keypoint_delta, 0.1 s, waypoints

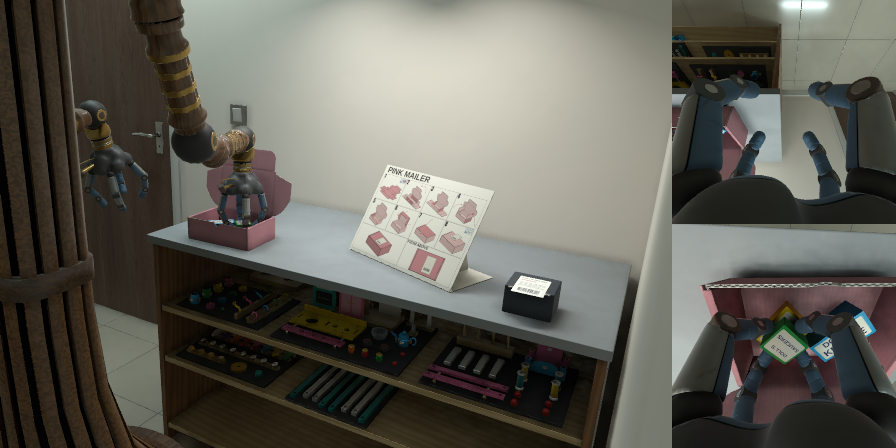R -284 571 1830, 0 100 0, -31 0 95, 51, tips 0 -34 179, 35 0 178, 1 36 179, -36 1 179. L -662 485 1797, 15 95 27, -94 22 -24, 98, tips 0 59 179, 59 0 179, 0 -59 179, -59 0 179. Base. Camera 1447, 1 29 96, 100 -4 0

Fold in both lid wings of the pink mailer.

R499500499506500491498499513t500493500i506500500m500506500r494500500 L500500500i499500500m500500500r501500501 B500500500
